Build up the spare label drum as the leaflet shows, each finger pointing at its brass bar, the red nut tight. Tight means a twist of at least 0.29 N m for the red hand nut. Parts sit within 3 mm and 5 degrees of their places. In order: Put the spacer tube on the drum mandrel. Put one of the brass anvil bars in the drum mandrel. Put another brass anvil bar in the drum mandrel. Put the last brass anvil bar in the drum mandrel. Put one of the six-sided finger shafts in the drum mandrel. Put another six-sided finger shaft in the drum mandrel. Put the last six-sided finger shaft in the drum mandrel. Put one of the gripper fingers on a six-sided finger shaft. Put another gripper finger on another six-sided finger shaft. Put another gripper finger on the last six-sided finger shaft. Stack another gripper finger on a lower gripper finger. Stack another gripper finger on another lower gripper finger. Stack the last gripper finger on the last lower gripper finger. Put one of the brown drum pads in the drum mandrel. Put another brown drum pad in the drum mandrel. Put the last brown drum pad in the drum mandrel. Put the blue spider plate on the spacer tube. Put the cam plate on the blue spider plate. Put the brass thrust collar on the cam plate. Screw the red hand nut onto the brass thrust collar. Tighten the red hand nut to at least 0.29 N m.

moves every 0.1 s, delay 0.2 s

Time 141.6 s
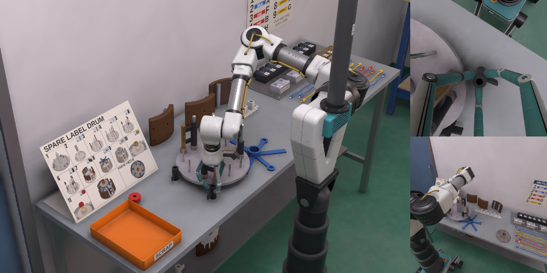C535 R513866681505599512437512424019t500488698i514509699m484510699e550746739

R500491498
R500481498
R500466499e507476501
R500453499
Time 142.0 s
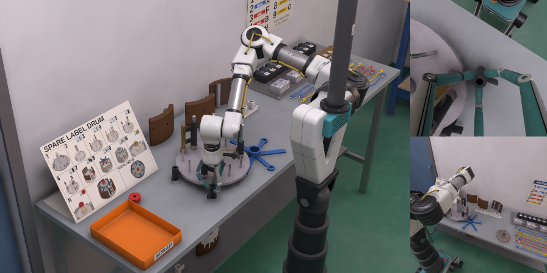C535 R513864681505599512437512424019t500488698i514509699m484510699e551745739

R500440499
R500432498
R501429498
R501431499501498500500e520461501
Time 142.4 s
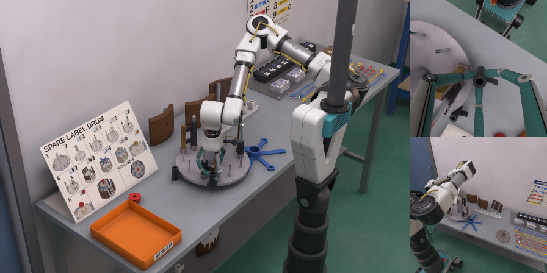C535 R513845681504599512436512424019t500488698i514509699m484510699e556732741

R499440502501490499500e520468503
R497451506501480499500e518478505
R495462511500469499500e519489511
R493469515500461499500t500518494m529486488e519496515
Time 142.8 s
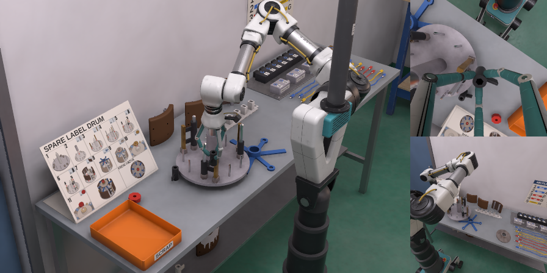C535 R512825682503599513442512420019t500488698i514509699m484510699e561722741

R492475518500456500500e520501518
R492479518500454500500
R492483519501453500500
R492486518501453500500
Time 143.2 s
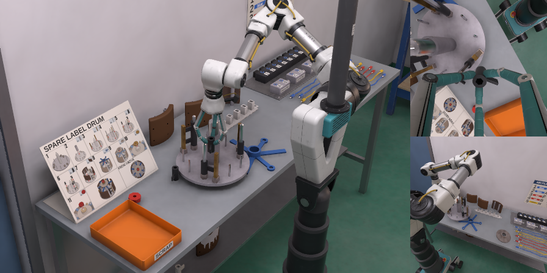C535 R509814688496599512490512401019t500487699i514508699m485510699e570720747

R492489518501454500500t500519493i472484487e518512519
R492492517500456500500e518512518
R493497515500462500500
R495502512501470500500
